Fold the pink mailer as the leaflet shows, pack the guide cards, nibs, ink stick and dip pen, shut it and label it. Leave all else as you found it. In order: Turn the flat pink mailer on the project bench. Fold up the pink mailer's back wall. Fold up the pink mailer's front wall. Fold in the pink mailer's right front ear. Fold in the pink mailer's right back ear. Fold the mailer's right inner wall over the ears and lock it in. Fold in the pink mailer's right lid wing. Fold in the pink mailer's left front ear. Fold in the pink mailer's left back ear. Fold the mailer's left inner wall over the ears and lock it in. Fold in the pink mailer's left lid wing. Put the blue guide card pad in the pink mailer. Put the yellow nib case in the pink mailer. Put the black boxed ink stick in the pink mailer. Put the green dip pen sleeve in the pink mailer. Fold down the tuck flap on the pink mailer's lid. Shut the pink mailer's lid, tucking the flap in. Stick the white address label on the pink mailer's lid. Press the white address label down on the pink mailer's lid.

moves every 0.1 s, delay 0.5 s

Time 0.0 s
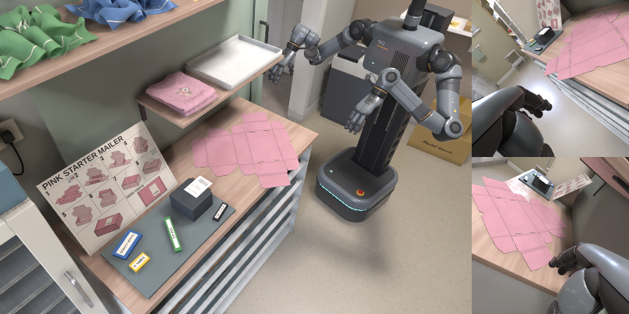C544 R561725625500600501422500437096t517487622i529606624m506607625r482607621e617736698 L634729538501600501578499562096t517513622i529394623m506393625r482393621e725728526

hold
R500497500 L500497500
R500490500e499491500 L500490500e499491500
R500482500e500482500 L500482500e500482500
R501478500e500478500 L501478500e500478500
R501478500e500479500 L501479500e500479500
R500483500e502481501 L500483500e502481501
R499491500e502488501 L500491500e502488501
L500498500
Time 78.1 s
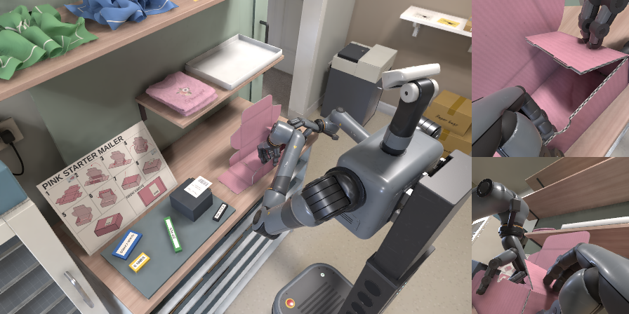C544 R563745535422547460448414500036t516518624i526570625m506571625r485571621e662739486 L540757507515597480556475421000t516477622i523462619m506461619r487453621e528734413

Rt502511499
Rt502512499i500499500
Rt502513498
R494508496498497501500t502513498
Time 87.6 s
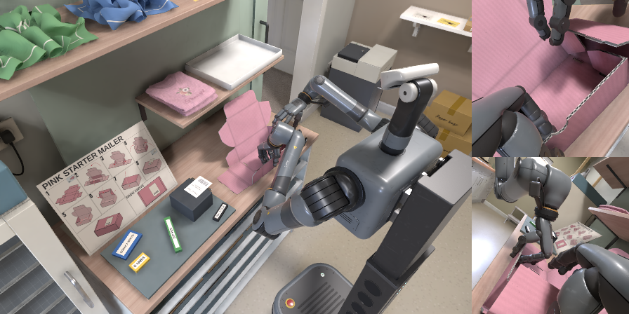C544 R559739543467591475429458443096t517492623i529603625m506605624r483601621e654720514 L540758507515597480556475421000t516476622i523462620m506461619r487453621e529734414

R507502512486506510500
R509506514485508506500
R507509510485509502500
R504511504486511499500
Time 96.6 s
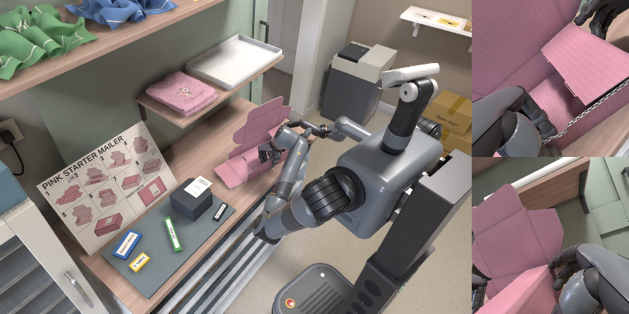C544 R563748539416538461447455572054t511516623i528599624m506573625r485573621e680734479 L540758507508599489560486421000t514474622i523460620m506459620r487453621e529736410

R493497494515492507500t507515496m500493499r501493500
R493497494515491505500t506506500m500494501r501491500
R492497494515490504500t505500502i500497499r501492500
R492498493515489504500t504496504i500500499m500498502r501494500
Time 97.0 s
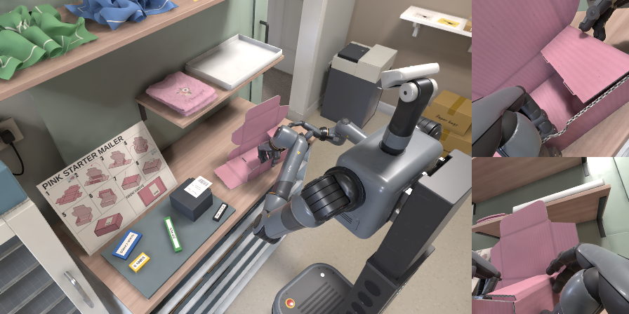C544 R564748537414538467450433555035t511525621i527587626m506567623r485577621e673739473 L539758507509599488560485421000t514474622i523460621m506459621r487453621e529736410

R492499492514489504500t504490504i500502500m500505502r500501500
R491499491514490502500t504491503i500501500m500514502r500504500
R490500490514490501500t504489502i500501500m500516502
R490501490514490501500t504489503i500501500m500516504e494496516
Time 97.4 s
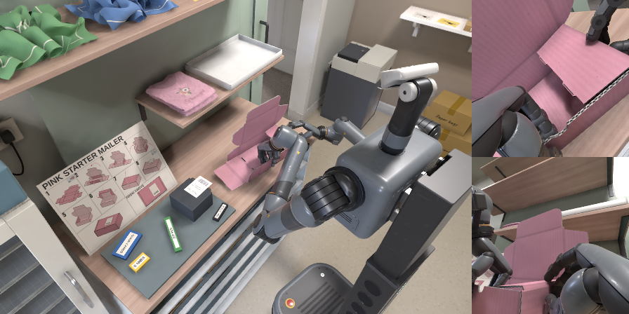C544 R563747536414538467452418532008t513541618i526576625m506557622r485570621e666741475 L539758507509599488560486422000t514474622i523459621m506459621r487453621e529736410

R490500489514489501500i500502500
R491500489513489500500t501495501i500502500
R491501489508492500500t500494501i499493500m500516506r500505502
R491501490503495500500m500519508
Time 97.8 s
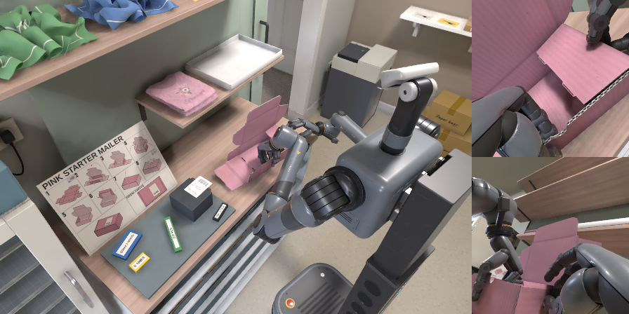C544 R563746536416541464453412509008t513539620i526576624m506553621r486567621e663740482 L539758507508599488560486422000t514474622i523459621m506459621r487453621e529736410

Rm500520508r499508503
Rm500523509r499509503
Ri500496500m500526509r499510503
Ri500495500m500529510r499511503
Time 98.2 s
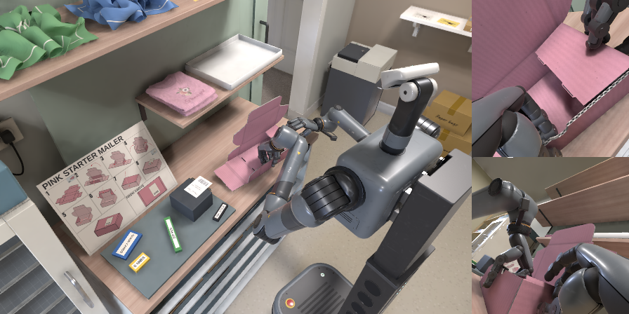C544 R563746535421549464454413482021t517528623i526578624m506554617r486565619e662737488 L539758507508599488560486421000t514474622i523460621m506459620r487453621e529736410

Ri499493500m500532510r499511503
Ri499492499m500535509
Ri499491498m500537509r499510503
Ri499489498m500538509r499510503
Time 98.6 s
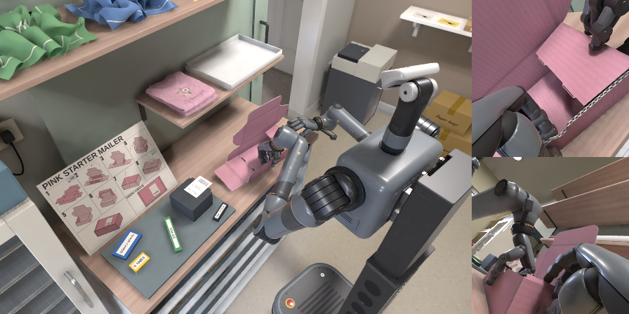C544 R563746535421550465454413480024t517524623i526573625m506554617r486565619e661737489 L539758507508599489560486421000t514474622i523460621m506459620r487453621e529736410

Rm500539508
R488502489500495500500t500498500i499489498m500543507r499511502
R486502491500491502500i499488497m500544506r499511501 L505507503
R484503493499489504500i499488497m500541505r499507500 L505506506
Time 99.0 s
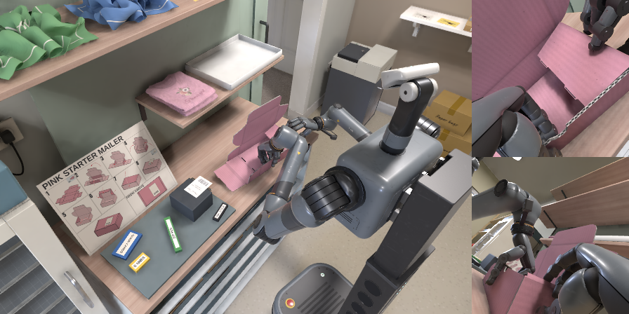C544 R563746535421550465454413480027t517523624i526575626m506558618r485569620e661737489 L539757507508599489560486421000t513474622i523460621m506459620r487453621e529736409

R486504501499494503500i500500499m500510501r500495499 L501505506
R488503502498497504500i501506501m500478500r501492499 L500505506
R490501500497499505500t502505500i501507502m500473499
R493499498497500505500m500480498r500497499
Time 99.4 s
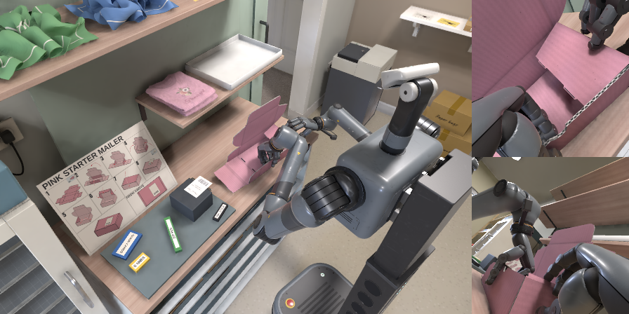C544 R563746535421549464455413481030t517523624i526575626m506564620r485574622e661737489 L539758506508599489560486421000t513475622i523460620m506460620r487453621e529736409

R494498497t503508500 L502505504
R494497497t504511500i500501500
Rt505513499
Rt506516499
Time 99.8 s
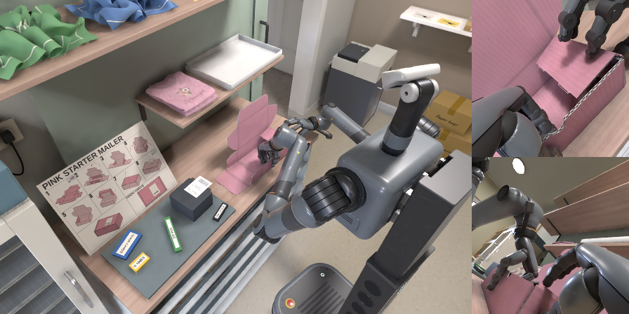C544 R560746535422545456461411477047t515517624i525568623m506593627r485576622e655736494 L539758507509599488560485422000t514475622i523460620m506461620r487453621e529736410

Rt507517498
Rt507519498
R495500497499498500500t508520497
R493502496502496495500t508520497
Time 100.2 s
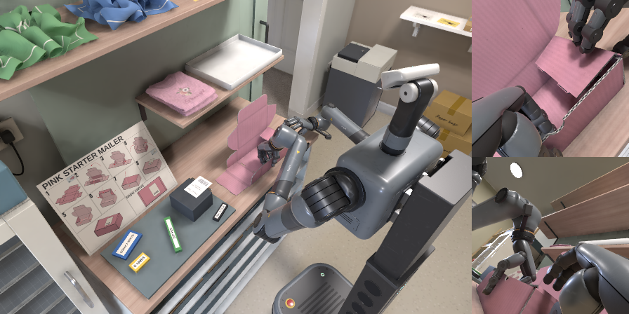C544 R559745535421543456463410479044t513512624i526572625m506573625r485573621e654736493 L539758507509599488560485422000t514475622i523460621m506461620r487453621e529735411

R492505495505494491500t509521497
R491506494504494492500t509520497
R491507494504494493500t509519497
R490508493505493491500t509517497
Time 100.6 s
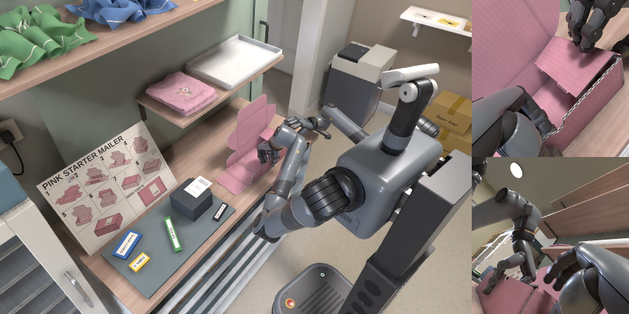C544 R559745535421543456463409479042t513514624i526573625m506573625r485573621e654736493 L539758508509599488560485422000t514475622i523460621m506461620r487453621e529735411

R489507492507493488500 L503505503
R489506491508493487500t509512498
R490506491508494487500t509510498
R490506491509495487500t508509499r500499500
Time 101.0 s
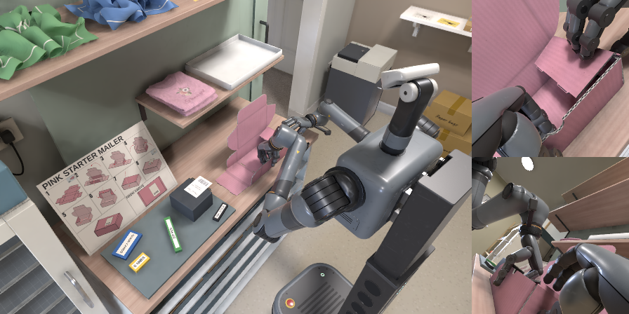C544 R559747535429554455455416470036t515520623i526573625m506573625r485573621e654734498 L539758508509599488560485422000t514475622i523460621m506461620r487453621e529735411

R491506491509495487500
R491506491509495487500t507507500
R491508491510495487500t506507500m500499500
R492509491510495487500t506507500
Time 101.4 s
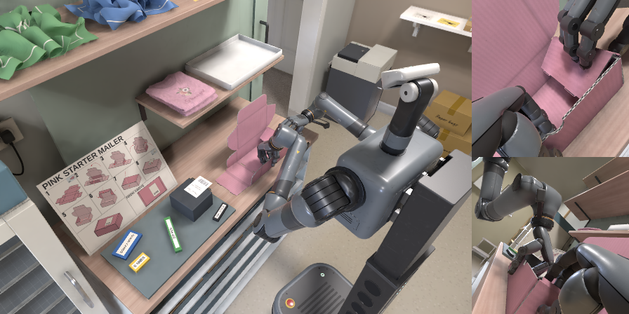C544 R558748535444572458444430455031t517526622i526573625m506573625r485573621e654730503 L539758508509599488560485422000t514475622i523460621m506461620r487453621e529735411

R494510492510495487500t505507500
R494511493510495487500
R495509494509495489500t503508499
R497507496505497494500e498495505
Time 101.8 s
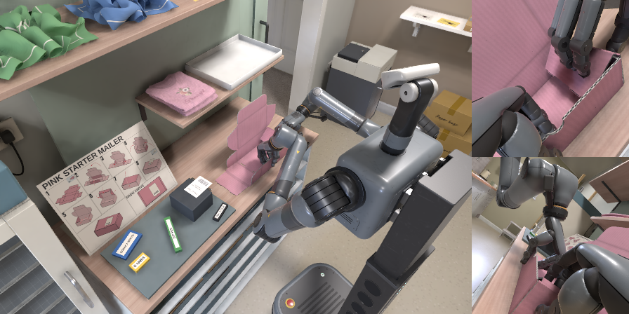C544 R557749534463587468436451441032t518525623i526573625m506573625r485573621e653725509 L539758508509599488560485422000t514475622i523460621m506461620r487453621e529735411

Rt501509499
hold
Rt500509499 L503505503
R498506499500500499500t498503500i500496500r500496500
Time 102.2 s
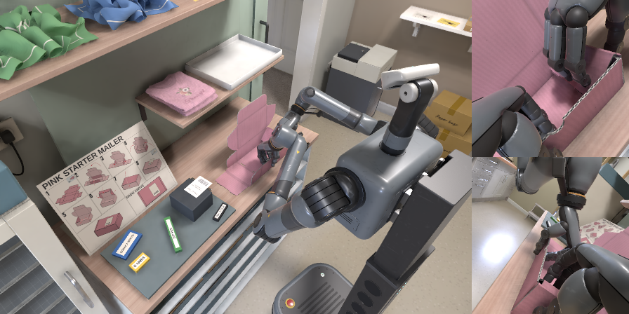C544 R556751533480596481433473431034t520522624i526573625m506572624r485572621e651721513 L539758507509599488560485422000t514475622i523460621m506461620r487453621e529735411

R497507500504499495500t498501500i499495500r500495500
R497508502507499493500t498502500i500499500r500495500
R499506504506499494500t500515497i500496499m500497499
R501505505505499495500t501527492i499490497m500493498
